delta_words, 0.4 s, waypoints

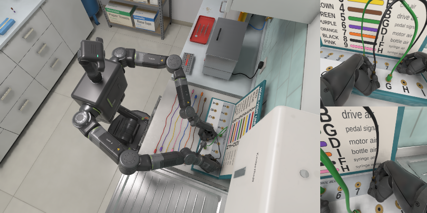R 242 1158 196, 47 80 37, 66 -4 -75, 5, tips 19 32 106, 19 60 108, 7 45 62, -10 44 56, -22 42 51. L 212 1153 311, 11 72 -68, -99 7 -9, 6, tips 20 -32 106, 19 -60 107, 6 -46 62, -10 -43 56, -22 -42 50. Base. Camera 1222, -6 90 43, 100 7 0

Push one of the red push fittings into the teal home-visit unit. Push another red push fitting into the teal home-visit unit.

R left 7 up 10 near 3 tipaway 0 open 3t499499500i499503500m500498506r500498503l500499504 L left 4 up 10 away 8 tipaway 0 open 3t499501500i499497500m500501506r500502505l500502505 B500500500
